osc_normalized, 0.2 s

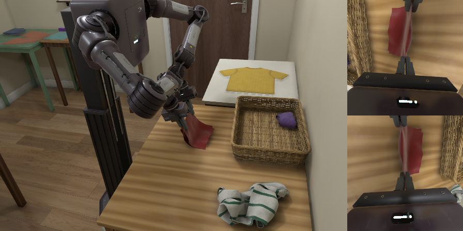R 308 -27 88, 34 14 -93, 94 2 35, 3. L 306 98 89, 35 -13 -93, -94 -3 -35, 3. Base. Camera 620 -1000 820, -29 79 -54, 95 30 -8

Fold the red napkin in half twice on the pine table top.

[0.149, -0.001, 0.177, -0.008, -0.025, 0.090, 0.90, 0.102, 0.000, 0.169, 0.000, -0.022, 0.084, 0.99, 0.000, 0.000, 0.000]
